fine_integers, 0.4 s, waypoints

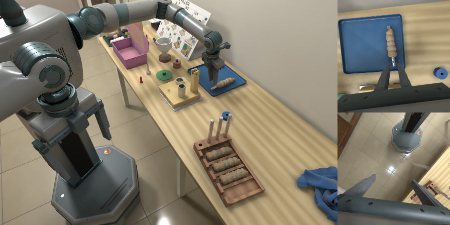R 496 -164 397, 0 0 -100, 0 100 0, 128. L 481 652 78, 6 14 -99, 91 -41 0, 26. Base. Camera 857 -304 872, -41 56 -72, 83 56 -3
49599,-16376,39694,-12,-31393,21,12800,48059,65174,7818,-25582,-16641,-1949,2632,0,0,0

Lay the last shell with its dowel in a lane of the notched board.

49628,-16349,39690,-10,-31401,14,12800,48161,65543,2408,-25676,-16527,-1898,2632,-7,-1,-4
